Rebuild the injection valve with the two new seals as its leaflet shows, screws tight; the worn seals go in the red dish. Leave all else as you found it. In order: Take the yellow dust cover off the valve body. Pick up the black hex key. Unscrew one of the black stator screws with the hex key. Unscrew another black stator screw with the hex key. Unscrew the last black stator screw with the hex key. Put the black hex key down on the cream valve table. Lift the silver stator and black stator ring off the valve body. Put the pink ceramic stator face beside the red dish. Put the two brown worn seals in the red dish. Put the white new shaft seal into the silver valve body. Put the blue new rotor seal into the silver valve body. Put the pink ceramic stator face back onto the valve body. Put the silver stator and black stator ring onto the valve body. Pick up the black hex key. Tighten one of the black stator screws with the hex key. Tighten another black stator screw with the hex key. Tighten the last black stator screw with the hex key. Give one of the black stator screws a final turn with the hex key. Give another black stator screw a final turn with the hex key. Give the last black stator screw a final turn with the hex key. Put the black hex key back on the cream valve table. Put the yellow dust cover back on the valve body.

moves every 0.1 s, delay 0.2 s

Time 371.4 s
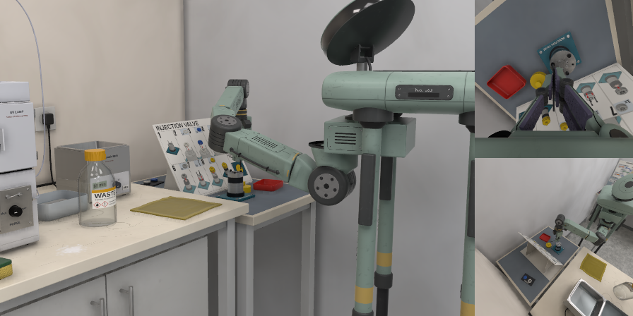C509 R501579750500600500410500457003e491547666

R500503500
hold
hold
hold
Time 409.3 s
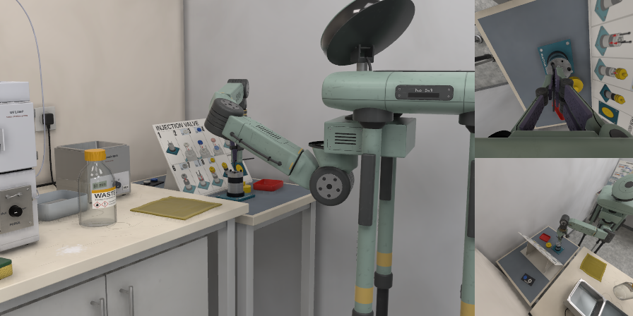C509 R501578742500600501444499583003e490534654

R501500491500559500500
R500500491500559500500
R498500492499559500500
R496500492499558500500
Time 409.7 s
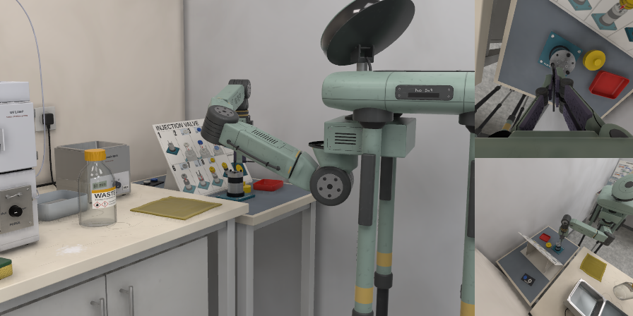C509 R502578739500600500527500596003e487539652

R494500493500559500500
R493500495500559500500
R492500496500557500500e499498496
R492500499500558500500e500497497
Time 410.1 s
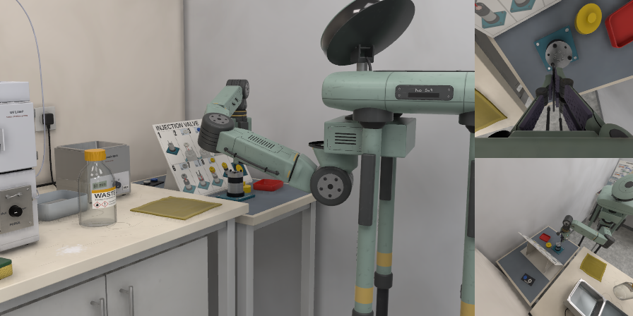C509 R499578735500600500595500532003e484546651

R491500500500559500500e500498498
R492501502500558500500e500500500
R492500504500559500500e500503502
R493500505500558500500e501502504
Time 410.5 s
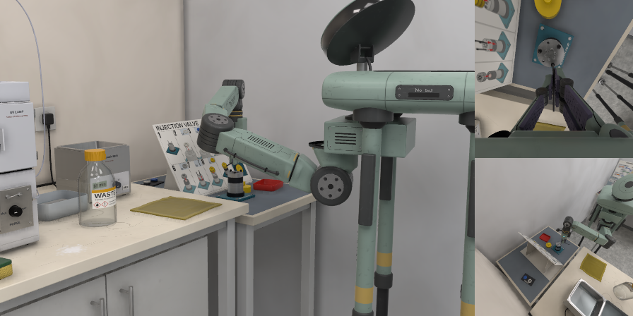C509 R496578735500600500585500448003e484545650

R494500507500558500500e503497505
R497500508500558501500e503500507
R498500508500559501500e502504510
R500500509500560500500e504497507
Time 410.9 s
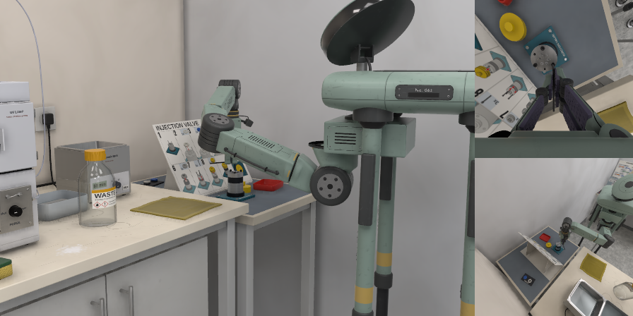C509 R493578738500600500517500401003e485545652

R501500509500558500500e504497507
R503499508500558500500e502504507
R504500507500555500500
R504500505500541500500
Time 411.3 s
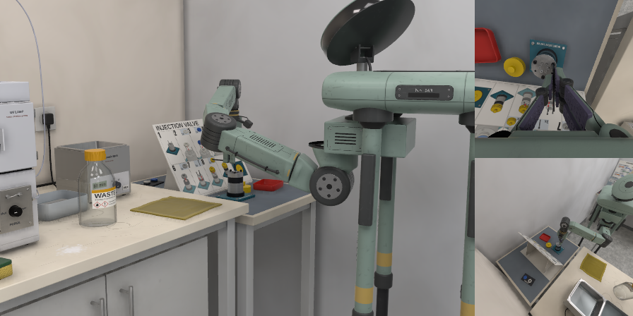C509 R494578741500600500444500417003e486545655

R503500502500522500500
R502500500500510500500
hold
R500500500
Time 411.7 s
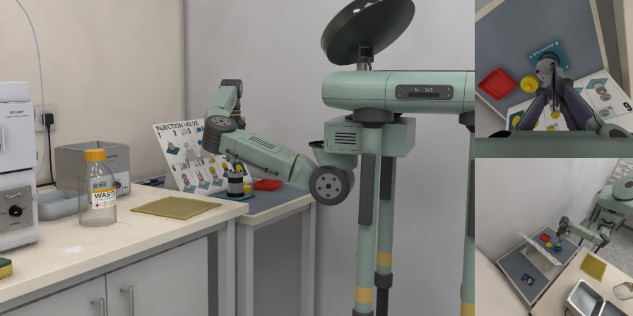C509 R495578743500600500410500456003e486547658

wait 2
R500501500
R500502500
R500504500
R500505500
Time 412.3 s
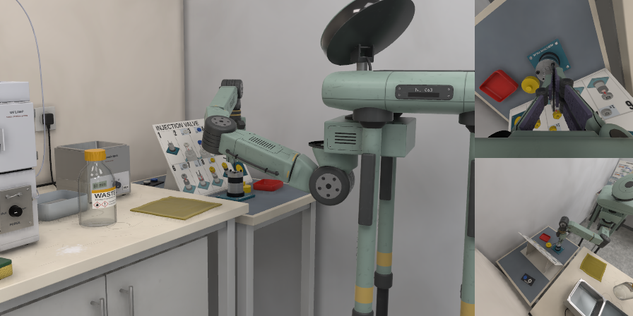C509 R495579743500600500410500457003e486547658

hold
hold
hold
hold
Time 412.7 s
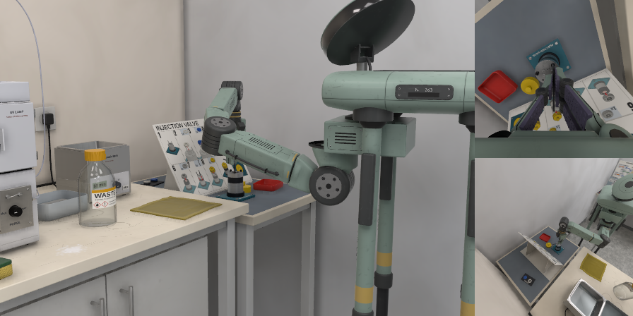C509 R495580743500600500410500457003e486548658

R497500498500477500500
R495499495500455500500
R495499493500447500500
R497499492500445500500
R499499491500445500500
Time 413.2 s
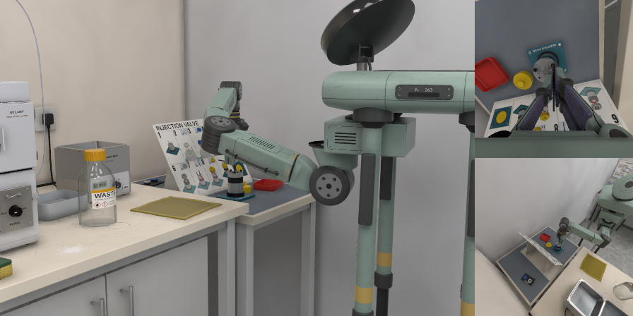C509 R494580742500600500429500430003e486547656

R500499491500445500500
R502499492499446499500
R504499492499445499500
R506499493500445500500
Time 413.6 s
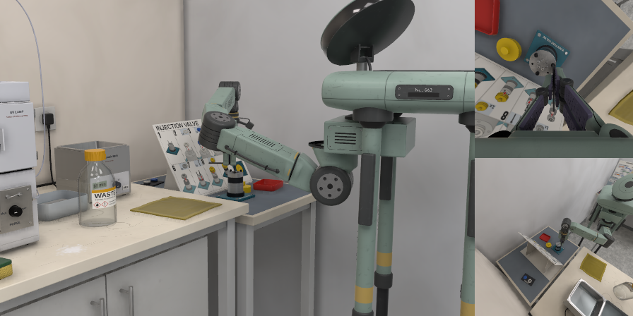C509 R493580738500600501502501400003e485543651

R507499495500445500500
R508499496500445499500
R508499498500444499500e501497498
R509499500500444500500e500501500
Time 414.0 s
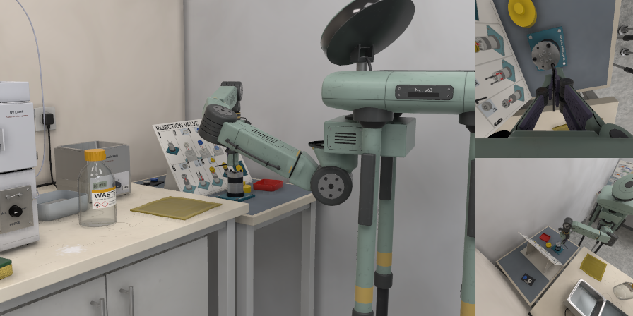C509 R495580735499600500574500433003e486537647

R509499501500445500500e499504502
R508499503501445500500e502498502
R507500505501445499500e501501504
R506500506501446499500e501500504
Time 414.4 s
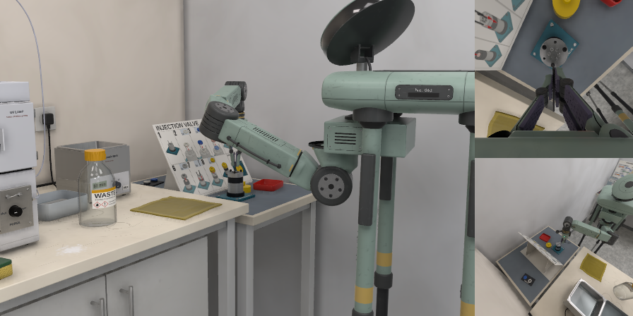C509 R499580735499600499600501509003e487536647

R505500507501446500500e501501506
R504500508500444500500e502501507
R502500509500444500500e504497507
R500500509501445500500e502501507
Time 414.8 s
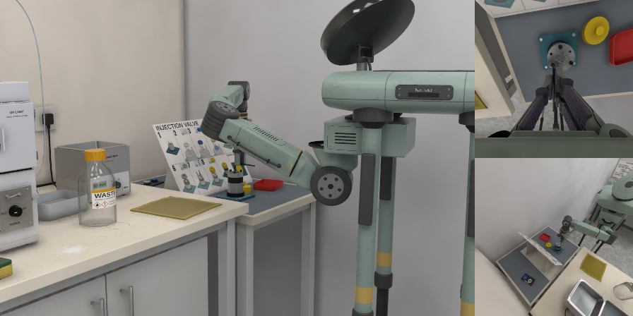C509 R501580737500600500562500579003e488536649

R499500508501446501500e502501506
R497500508500445500500e504498507
R495500507500445500500e502502506
R494500506501445500500e501500504
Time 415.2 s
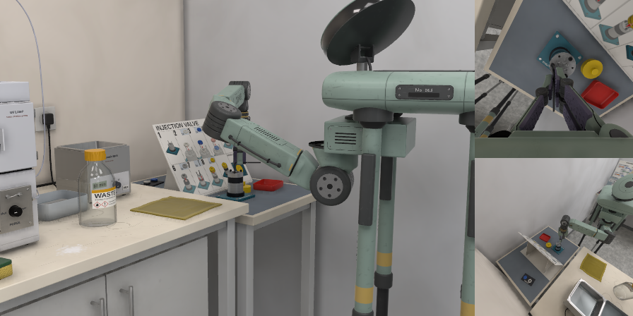C509 R502580740500600500484500599003e489536653

R494499505501448501500e503494501
R496497503501469501500
R499495501500495501500
R503495498500524500500
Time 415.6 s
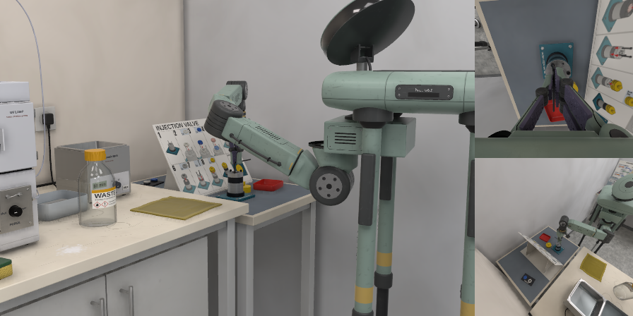C509 R499580743500600500415500552003e491534655

R506498495500547500500
R506500493500556500500
R505501493499557500500
R503500492499558500500
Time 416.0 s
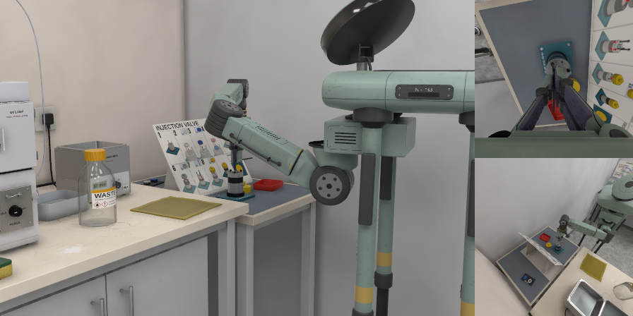C509 R500578742500600501437499578003e490536654

R501500491500558500500
R499500491500557500500
R498500492500558500500
R496500493499558500500
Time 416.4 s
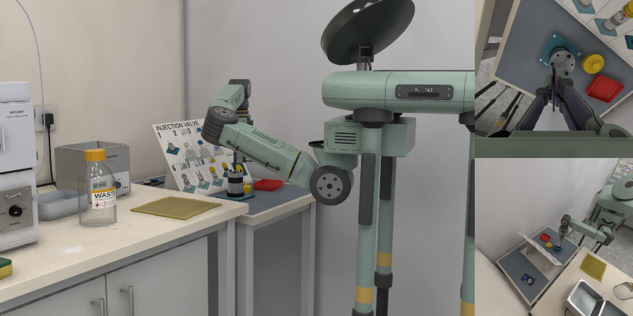C509 R502578739500600500517500598003e487540653

R494501493499558500500
R493500495500558500500e498500493
R493500497500557500500e499498494
R492499498500558500500e500498497
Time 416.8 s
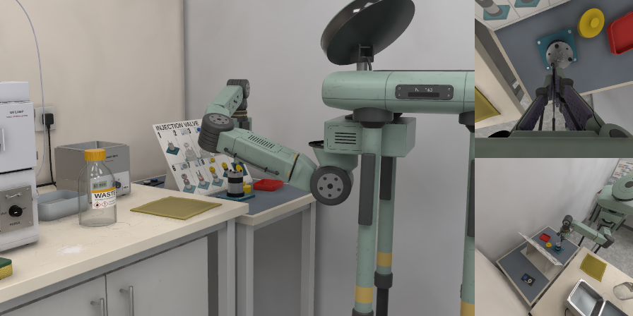C509 R500578736500600500587500550003e484545652

R491501500500558500500e500498498
R491500502500559500500e500502501
R492499504500558500500e500504504
R494500506500558500500e502498504
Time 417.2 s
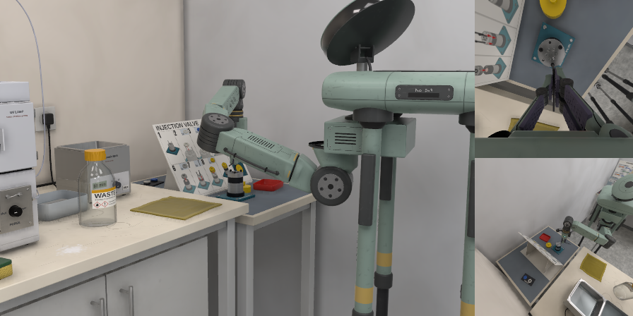C509 R497578735500600500594500467003e484544650

R495501507500558500500e502499505
R496500507500558500500e502503509
R497500508500559500500e504497507
R500500509500558501500e504498507
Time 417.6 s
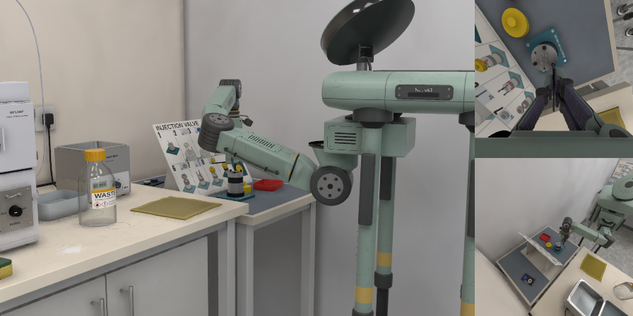C509 R494578737500600500537500407003e485545652

R502499509501558501500e502504509
R503500508500559500500e501507508
R504501507500556500500e504495507
R504500505500541500500e504493503
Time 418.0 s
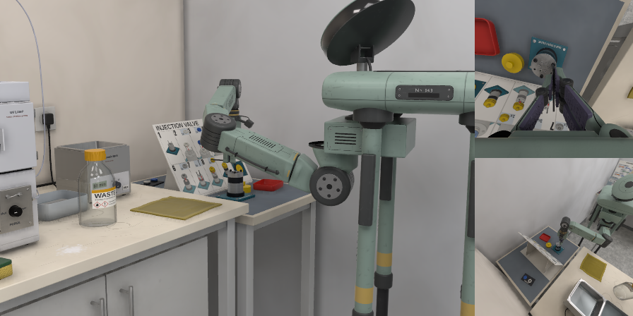C509 R494578741499600500453500412003e486545655

R503499502500523500500
R501500500500511500500
R500500500
hold
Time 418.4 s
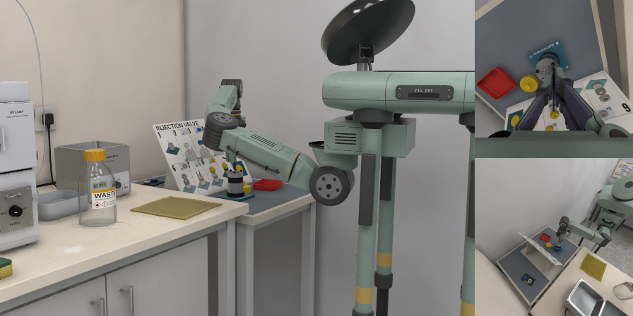C509 R495578743500600500411500455003e487544657

hold
R500501500
R500502500
R500504500
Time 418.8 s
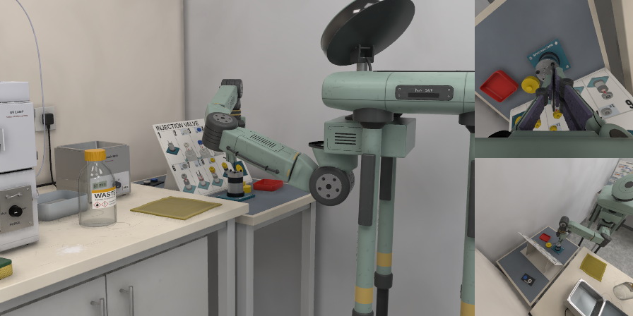C509 R495578743500600500409500458003e487545657

R500505500
hold
R500501500
hold
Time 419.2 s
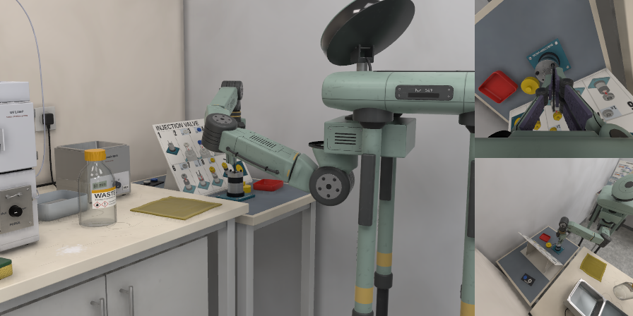C509 R495580743500600500409500458003e487545657

hold
R498499497500477500500
R495499495500454500500
R495499493500445500500
R497499492500446500500
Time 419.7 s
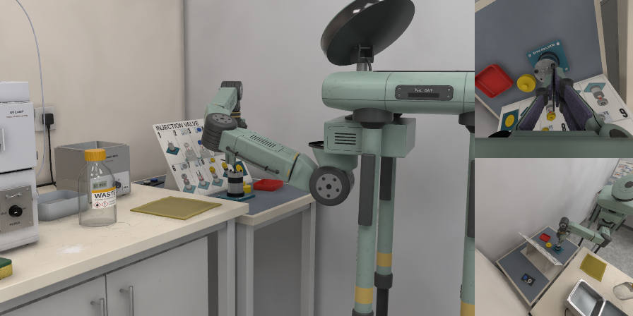C509 R494580742499600500422500438003e487545656

R499499491500444500500
R500499491500445499500
R502499492500446499500
R504499493499445500500
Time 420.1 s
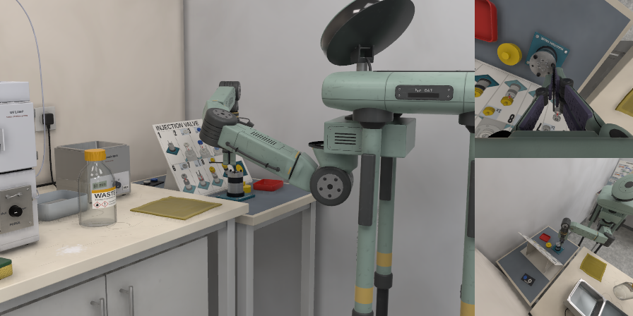C509 R493580739499600501492501400003e486541652

R506499494499446500500e502491494
R507499495500445499500e500496494
R508499496501444499500e500497495
R509499498500444499500e499501498
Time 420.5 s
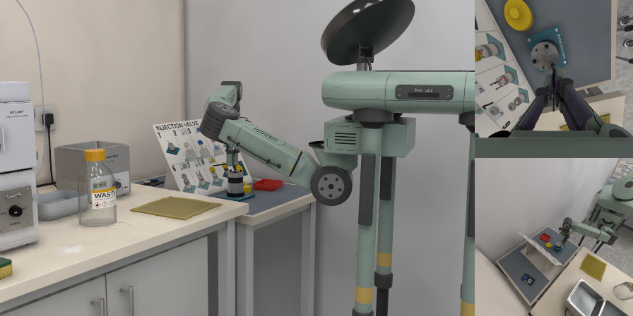C509 R495580736499600500567500425003e487536648

R509499500500445499500e500501501
R509499501501446500500e499503502
R509499503501445500500e501499502
R508500505501445499500e501501505
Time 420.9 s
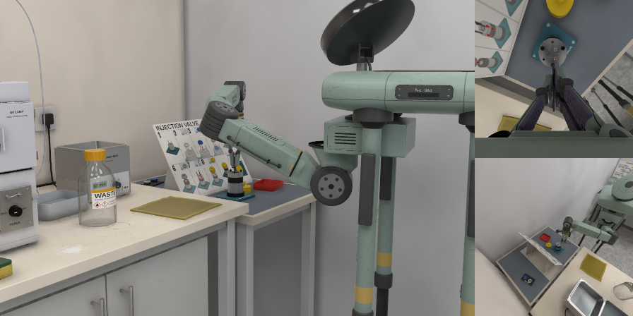C509 R498580735500600499600500499003e487536647

R506500506501445499500e502500506
R505500507500445500500e502501507
R503500508500444500500e502501508
R502500509501444500500e503499507
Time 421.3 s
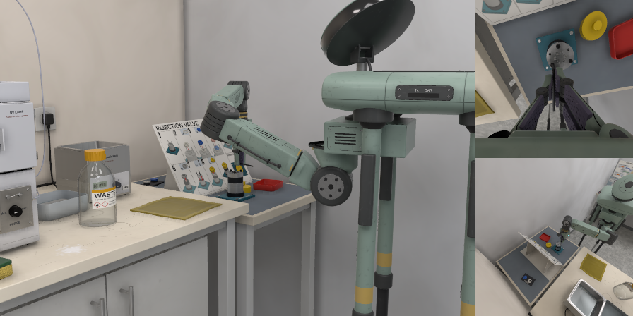C509 R501580737500600500562500579003e488536650

R500500509501445500500e501503507
R499500508501445500500e502500507
R497500508500445500500e502501506
R495500507500444500500e502501506
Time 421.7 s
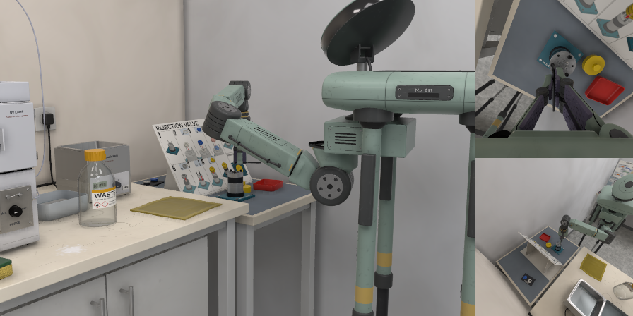C509 R502580740500600500494500600003e489536652

R494500506500444500500e503497504
R494499505501448501500e505492501
R496497502501470501500e504493500
R499495501500495500500
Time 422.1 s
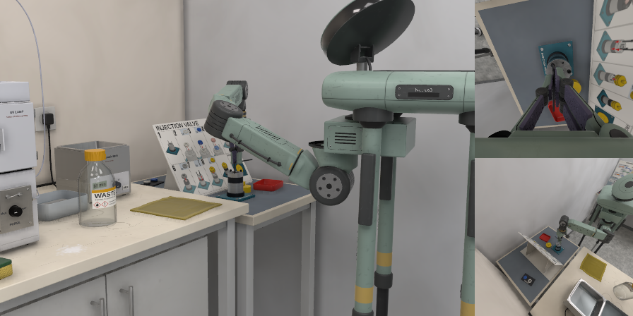C509 R499580743500600500417500556003e490535655

R503495498500524500500
R507498496500547500500
R506500493500557500500
R505501493500558500500
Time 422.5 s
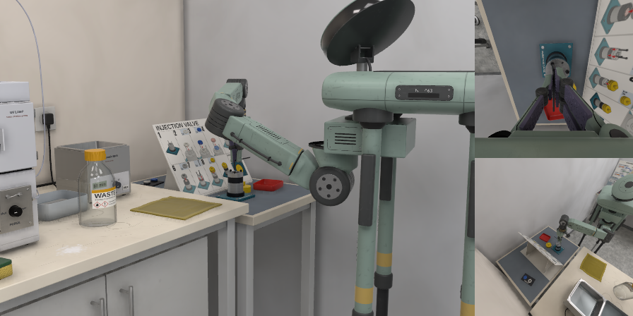C509 R500578743500600500428500569003e491535655

R503501492500558500500
R501500491499558500500
R499500491499558500500
R498500492500557500500
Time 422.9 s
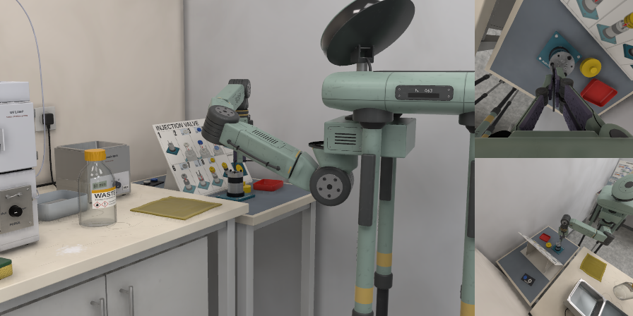C509 R502578740500600500506500600003e488539653

R496500492500559500500
R495500493500558500500
R493500495500558500500e498500494
R492500497500558500500e499497494
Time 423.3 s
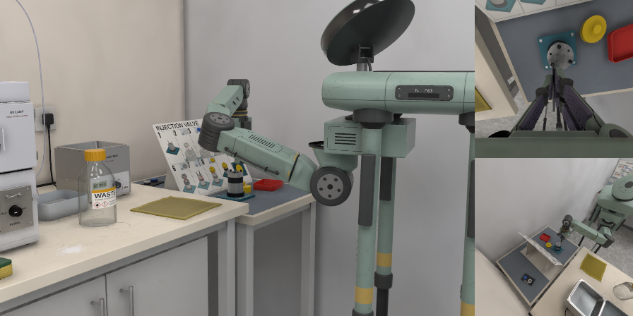C509 R501578736500600500580500560003e485544652

R491499498500559500500e499500498
R491500500500557500500e500498498
R492501502500558500500
R493500504500559500500e500503502
